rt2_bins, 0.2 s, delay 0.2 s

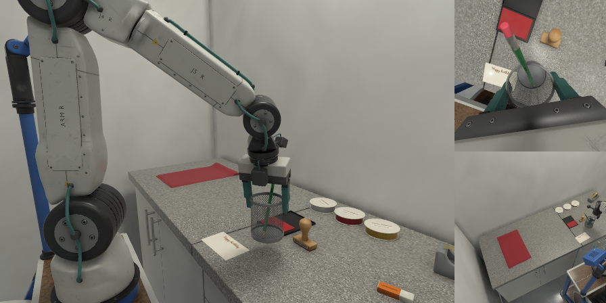R 616 -153 138, 17 12 -98, 56 -83 0, 79. Camera 222 -655 402, 49 85 -20, 86 -50 -3

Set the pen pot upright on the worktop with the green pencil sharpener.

0 128 124 109 128 128 127 85
